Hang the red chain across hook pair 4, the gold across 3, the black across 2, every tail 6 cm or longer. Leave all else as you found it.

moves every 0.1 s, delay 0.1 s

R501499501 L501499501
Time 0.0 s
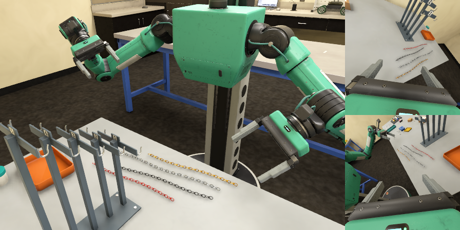C529 R439572470562556445423528442110e409606567 L544599372417555489466468588110e652616427

R501497501 L500497501
R500492501e500493499 L500492501e499493499
R500485501e501485500 L500485501e499485500
R501479502e500479500 L501478501e499479500
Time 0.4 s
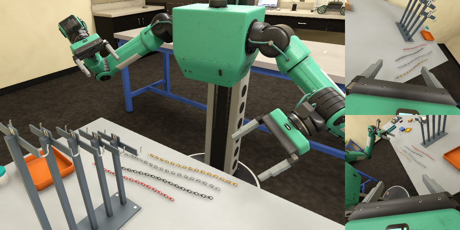C529 R439570470562556445423528442110e408605566 L544597371417555489466468588110e652614427

R501474502e499477498 L501474501e499477497
R500472501e498476496 L501472501e499476496
R500476500e499478498 L500476501e500477498
R501478501e500479499 L500477501e500478499
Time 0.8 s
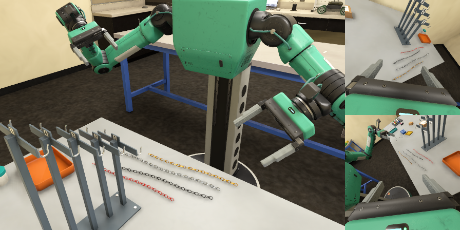C529 R439559470562556445423528442110e408595566 L544586372417555489466468588110e652605426

R501478501e500479499 L501478501e499479499
R500479501e500479499 L501479501e499480500
R500479501e500480500 L500479501e499480500
R500478501e500479499 L500478501e499479499
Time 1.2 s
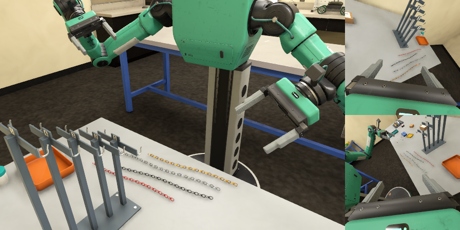C529 R439550470562556445423528442110e408586566 L544577372417555489466468588110e652595426

R501478501e500479499 L501478501e499479499
R501480501e501480500 L501480501e500480500
R501484501e502482502 L501483501e499481502
R500490502e503488502 L500490501e499487502
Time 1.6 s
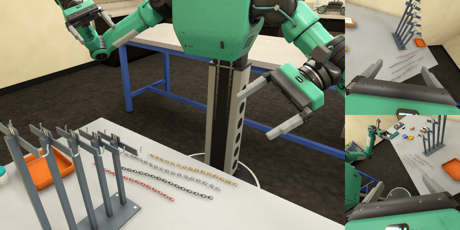C529 R439541470562556445423528442110e408577566 L544568371417555489466468588110e652586427

L500496501
R501499501
hold
hold
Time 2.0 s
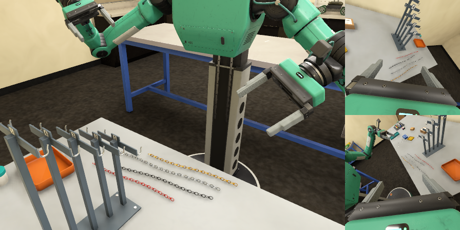C529 R439540470562556445423528442110e409574567 L544567372417555489466468588110e652583427

hold
B502502499
B510510498
B521522496
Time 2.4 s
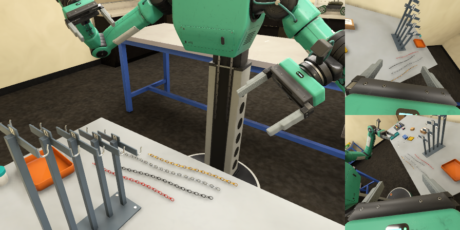C529 R439540470562556445423528442110e409574567 L543566371417555489466468589110e652583427

B531532493
L503503494 B536537492
B537537492
B532532493
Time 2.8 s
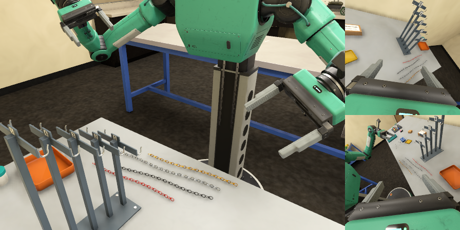C529 R441540454561556444422528443110e412574552 L544567354417555490468468589110e653583408

B523523495
B511512498
hold
hold
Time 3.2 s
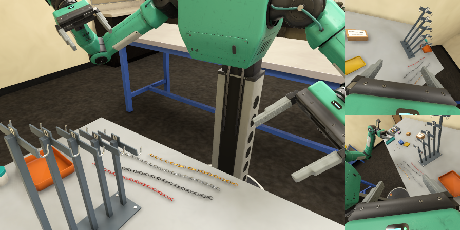C529 R443540441560556443422528445110e415574541 L544567340417555492469467589110e654583393

hold
hold
hold
hold
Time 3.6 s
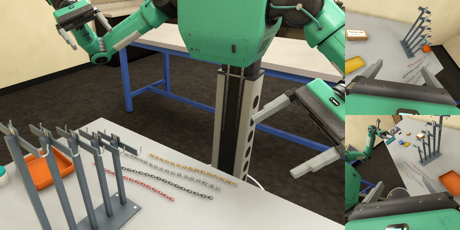C529 R442540442560556443422528445110e415574540 L543567341417555491469468589110e654583393

hold
hold
hold
R501508495499500501460 L493503505499502500460
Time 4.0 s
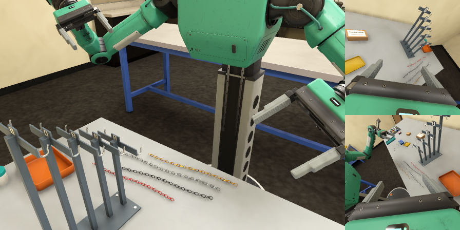C529 R442540443560556443422528444110e415574540 L544566341417555491469468590110e654583393

R502518488499501502460 L484508510497504500460
R502530481498501503460 L475513516495506500460
R503538476497501504460 L469516520494508500460
R503543474497501504468 L465519522494509500472
